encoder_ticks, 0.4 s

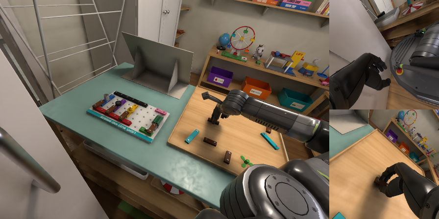R joints 100 120 -99 122 48 -71 80, 270 -619 784, 0 0 -100, 36 -93 0, 15, tips 15 33 124, 24 63 125, 6 63 125, -10 40 59, -21 40 54. L joints -55 23 2 96 128 -27 -127, 23 255 439, 5 -16 -99, -84 53 -13, 31, tips 15 -23 124, 21 -70 126, 4 -70 125, -12 -71 122, -28 -73 109. Torso joints 160. Base. Head -45 34. Camera 151 -64 1244, 47 -59 -66, -69 -71 14
3190,3412,921,3432,2597,1235,2957,15,15,33,124,24,63,125,6,63,125,-10,40,59,-21,40,54,1426,2313,2065,3142,3501,1745,600,31,15,-23,124,21,-70,126,4,-70,125,-12,-71,122,-28,-73,109,160,0,0,2048,1536,2435

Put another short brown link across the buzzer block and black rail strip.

3211,3349,1028,3448,2668,1136,2897,1,17,52,117,22,54,122,5,54,121,-10,42,56,-22,42,51,1425,2313,2065,3143,3501,1746,600,31,15,-23,124,21,-70,126,4,-70,125,-12,-70,122,-28,-73,109,159,0,0,2048,1537,2435
